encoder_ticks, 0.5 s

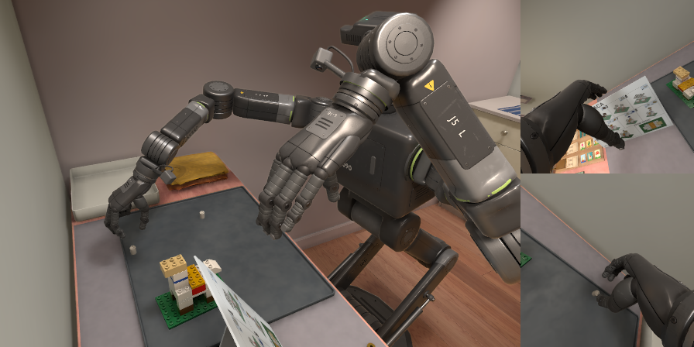R joints 107 37 -106 78 72 -54 50, 670 -216 99, 0 0 -100, 100 0 0, 36, tips 15 21 124, 24 72 125, 6 72 125, -10 40 66, -21 39 59. L joints 111 43 -51 90 72 -111 38, 524 258 397, 0 0 -100, -100 0 0, 96, tips 15 12 123, 21 -106 124, 4 -106 125, -13 -107 122, -28 -104 102. Torso joints 204. Base. Camera 782 545 656, -48 -73 -48, -84 54 2
3267,2468,839,2931,2871,1429,2612,36,15,21,124,24,72,125,6,72,125,-10,40,66,-21,39,59,3311,2532,1463,3069,2862,787,2479,96,15,12,123,21,-106,124,4,-106,125,-13,-107,122,-28,-104,102,204,0,0,2048

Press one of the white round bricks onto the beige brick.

3209,2482,836,2908,2837,1484,2605,36,15,21,124,24,72,125,6,73,125,-10,40,66,-21,39,60,3312,2532,1463,3069,2862,786,2479,96,15,12,123,21,-106,124,4,-106,125,-13,-107,122,-28,-104,102,204,0,0,2048
